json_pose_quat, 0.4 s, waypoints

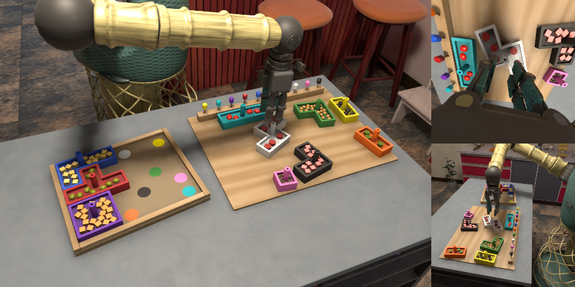R 696 -76 115, -1 -1 -100, 82 -57 0, 32. Base. Camera 1128 -777 748, -49 53 -69, 73 69 2
{"arm": {"position": [0.696, -0.076, 0.115], "rotation": [0.003, 0.887, 0.462, -0.006], "gripper": 0.032}, "base": [0.000, 0.000, 0.000]}

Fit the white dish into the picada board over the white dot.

{"arm": {"position": [0.704, -0.067, 0.096], "rotation": [0.002, 0.887, 0.462, -0.002]}}
